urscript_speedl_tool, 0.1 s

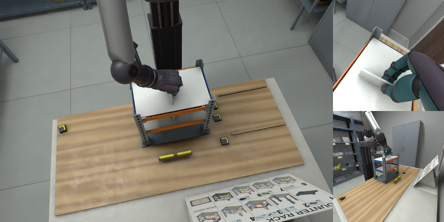R -27 714 476, 2 99 17, 98 -6 18, 0, tips 15 39 124, 23 54 125, 7 54 126, -11 43 56, -22 42 51. Base. Camera 992, -5 88 47, 100 5 0

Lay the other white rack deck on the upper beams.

speedl(in_tool([-0.002, -0.003, 0.011, 0.00, 0.00, 0.00]), a=5)
rq_move(255)
set_thumb([0.000, 0.000, 0.000])
set_index([0.000, 0.000, 0.000])
set_middle([0.000, 0.000, 0.000])
set_ring([0.000, 0.000, 0.000])
set_little([0.000, 0.000, 0.000])
set_base([0.000, 0.000, 0.00])
